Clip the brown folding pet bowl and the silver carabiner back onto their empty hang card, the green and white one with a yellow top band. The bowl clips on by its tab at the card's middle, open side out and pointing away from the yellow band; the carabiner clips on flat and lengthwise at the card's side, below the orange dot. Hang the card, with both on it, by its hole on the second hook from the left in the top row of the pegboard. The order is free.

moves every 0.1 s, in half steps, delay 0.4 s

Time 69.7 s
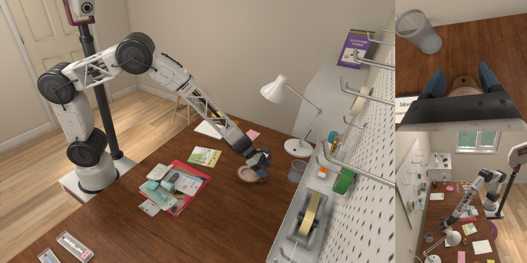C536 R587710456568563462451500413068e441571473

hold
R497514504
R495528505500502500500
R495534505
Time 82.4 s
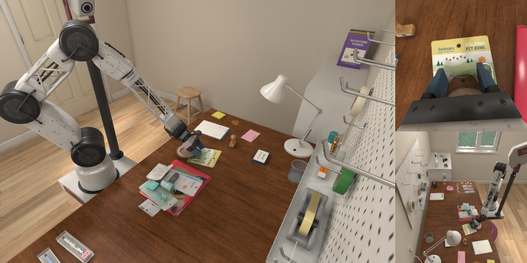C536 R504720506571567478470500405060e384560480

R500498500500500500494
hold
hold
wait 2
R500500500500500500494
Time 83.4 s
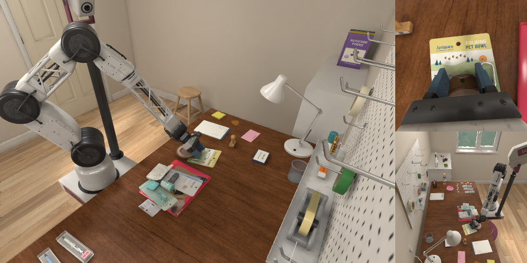C536 R504722506571567478470500405049e385561481

hold
R500500500500500500494
hold
hold
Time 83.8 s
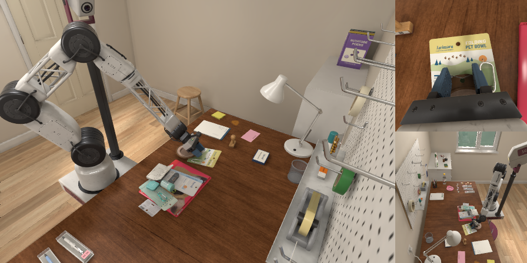C536 R504722506571567478470500405043e385561481

R500488500
R500474500
R500466500
R500466500
R500468500
R500474500
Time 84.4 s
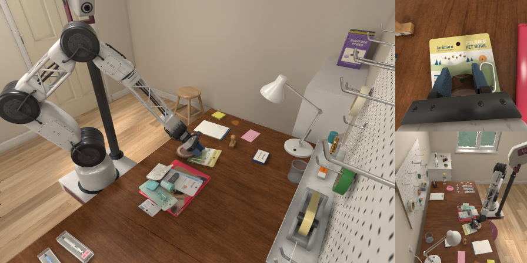C536 R504719506571566478470500405043e383560480

R500486500
hold
hold
hold
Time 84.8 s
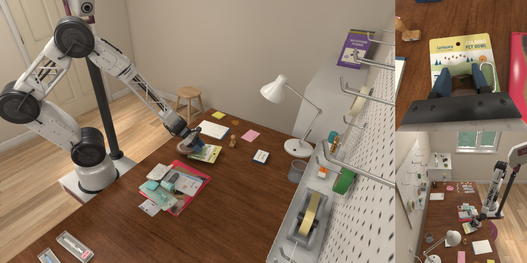C536 R504713506571567478470500405043e381556479

R500476500
R500450498
R505424495
R507406491500502498500
R514394486
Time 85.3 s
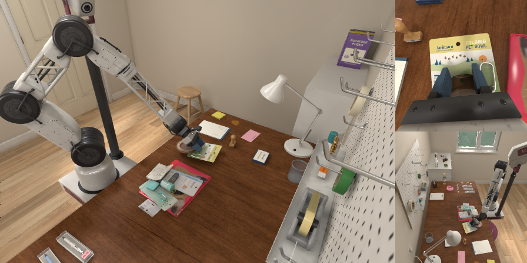C536 R504710506571566478470500405043e379554479

R521394479498504498500
R528396472496504497500
R533398464497506495500
R538402457497506493500
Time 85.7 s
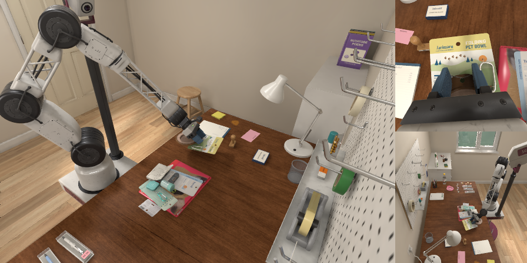C536 R505694504572566477470500405043e373547476

R543408452495506493500
R546412448495508493500
R548414446495508493500
R550414445495508493500
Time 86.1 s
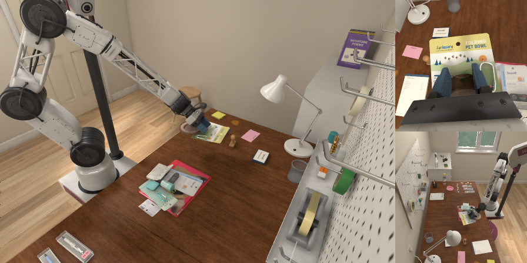C536 R513669496573563473466499406043e364536472

R550414445495508493500
R550414445495508493500
R550416445495508493500
R550416445495508491500
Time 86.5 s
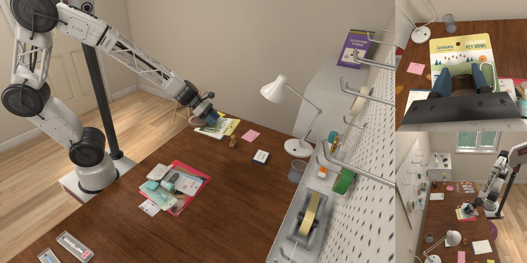C536 R523650485574558467461498408043e361531471

R548414444495508491500
R550414445495508493500
R550416445495508493500
R550414447495508491500
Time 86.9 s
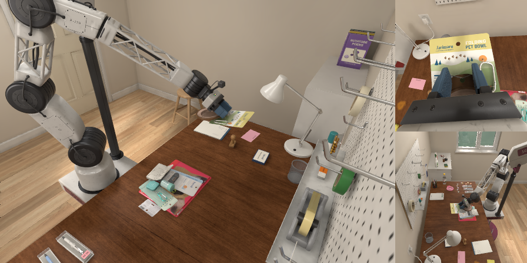C536 R534631473575553461456497410043e362528471

R548414446495508491500
R548412448495506491500
R548410448493506491500
R545406452491506491500
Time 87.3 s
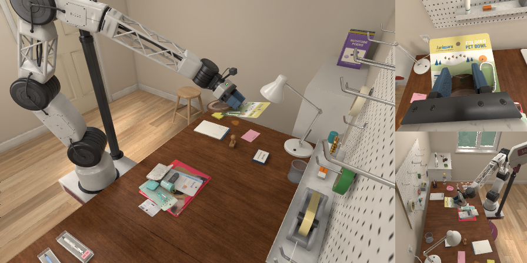C536 R545613460576548455451496413043e365526472

R543406456492506489500
R540402459492504487500
R540400461492504487500
R539396465490502486500
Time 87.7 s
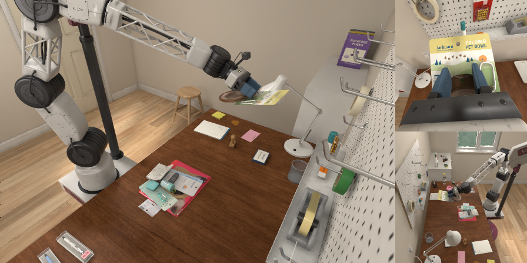C536 R556593449576541449446496416043e369524472

R537396469488502486500
R532398472488502484500
R530404476488502484500
R523420483490500488500
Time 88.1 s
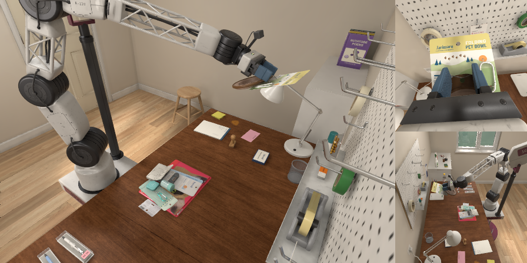C536 R564571441578530445444496417043e372523471

R516444488493500491500
R509466493
R504486499498500498500
R500494500
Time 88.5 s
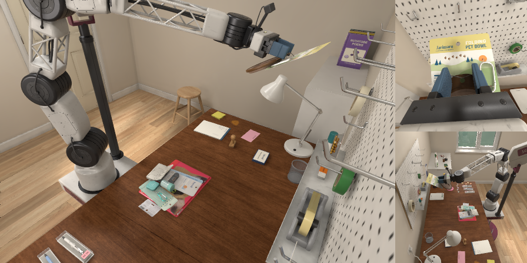C536 R570553436580518442442495419043e375523471

hold
R500500500
hold
hold
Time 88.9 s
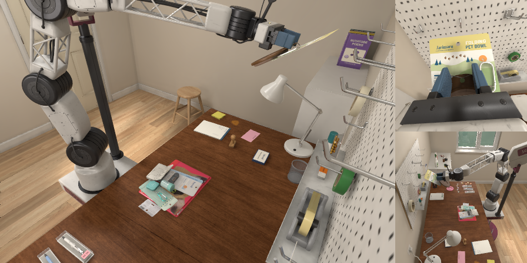C536 R572547435580514442442495419043e376523471

R514490486
R531480470
R544472458
R551468451
R551470453
R544476460
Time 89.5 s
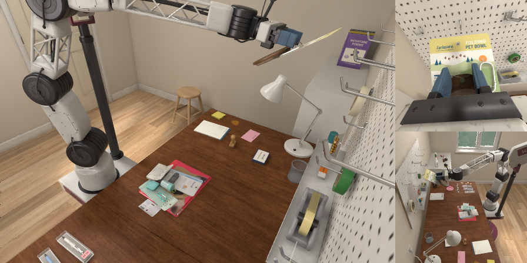C536 R575545432580514442442495419043e380523471

R534488471498500498500
R525500479
R518510486
R509508491498500498500
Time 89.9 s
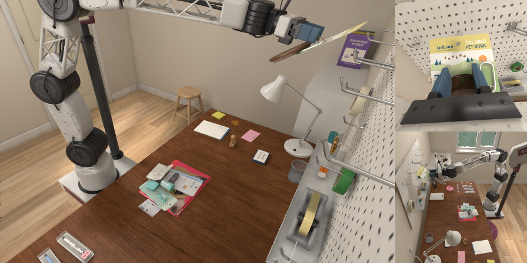C536 R586539422580514442442494419043e390523469

R505512495
R505514497498500498500
R504514499496500497500
R507516497495500495500
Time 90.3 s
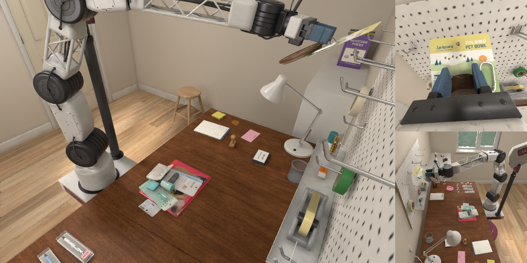C536 R590539418580513442442495419043e395525468

R507516495491500491500
R509522493488500486500
R509524491483500479500
R514530490480500473500
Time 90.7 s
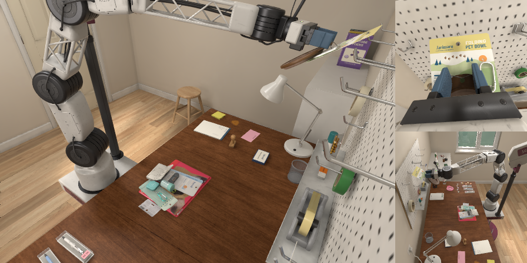C536 R591542418581510442442494419043e396525467

R518530488478502471500e531554494
R520526489480502469500
R520522489480502469500
R522522489480504469500
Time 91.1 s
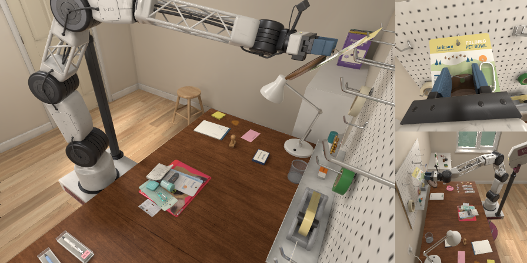C536 R593548416581490441441493420043e399533467

R522518487480504467500
R524516487480502467500
R524514487480502469500
R522514487482502469500
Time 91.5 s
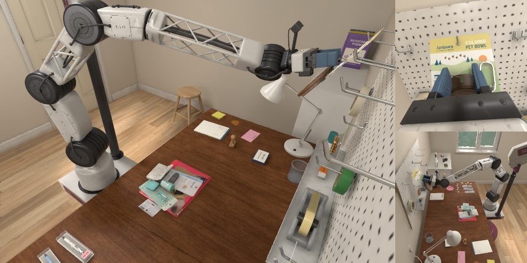C536 R597552414575467443438495421043e406541465

R522512487482502469500
R522512487484500471500
R516510490487500478500
R509506493490500484500
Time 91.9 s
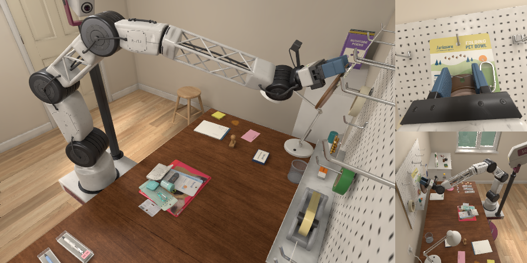C536 R603556411562440449436499423043e421551462

R505502497495500491500
hold
hold
hold
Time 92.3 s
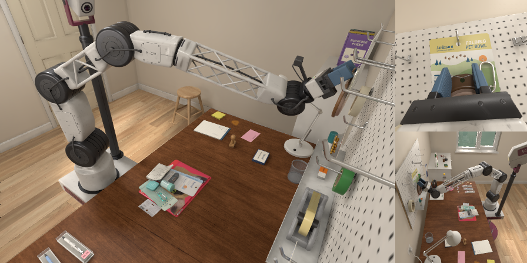C536 R606558409551426456436503423043e431558459

R500500500500500500523
hold
hold
hold
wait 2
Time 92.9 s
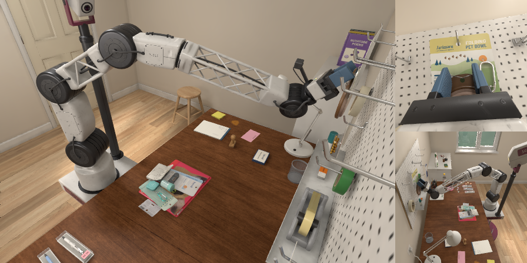C536 R606558409550425456436503423043e432558459

R491502507
R475504517
R462508527
R453510532501502504500
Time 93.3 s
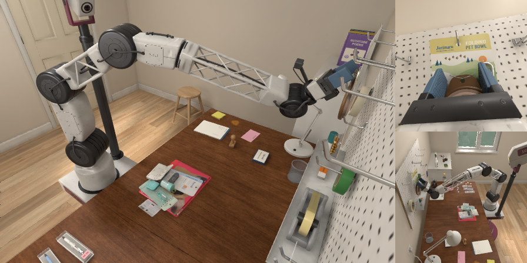C536 R606558409550425456436503423066e432558459

R446512537507502509508
R439514544512500516500
R437520546515500522517
R433518545518500527500
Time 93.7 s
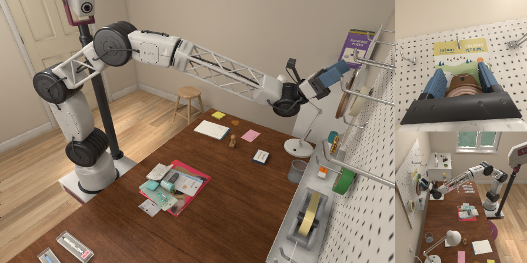C536 R600560413550426456436503423066e428557460

R435520545520500529518
R437518544520500527500
R448518537517500523503
R462512525512500518500
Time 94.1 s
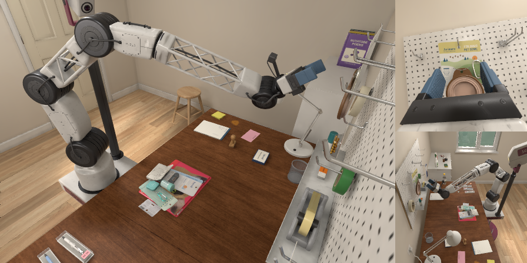C536 R585564423561440448435501424083e406549467

R477508517508500511500
hold
hold
hold
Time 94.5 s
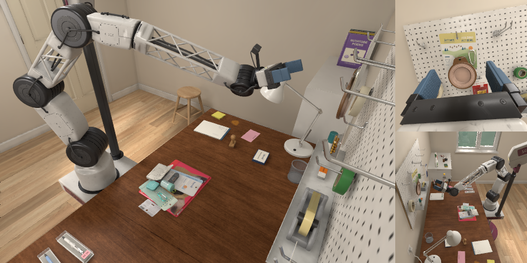C536 R574567431570458442436499424094e390544470

hold
hold
hold
hold
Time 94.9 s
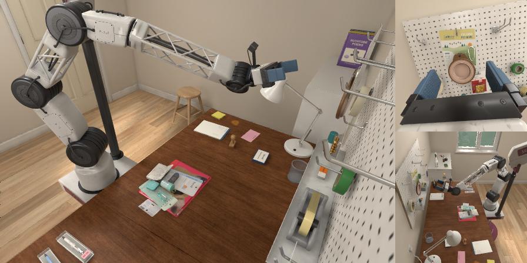C536 R573568432570460441436499424094e388543470

hold
hold
hold
hold
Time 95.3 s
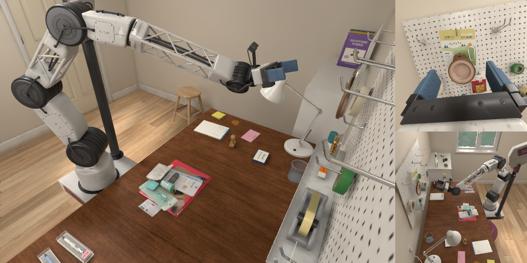C536 R573568432570460441435499424094e388543470

hold
hold
hold
hold
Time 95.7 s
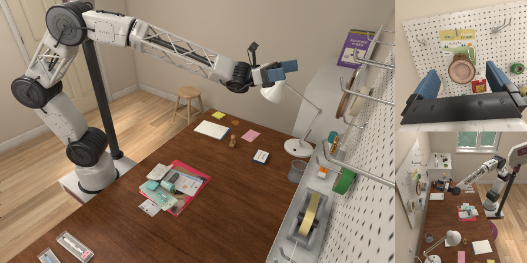C536 R573568432570460441435499424094e388543470

done
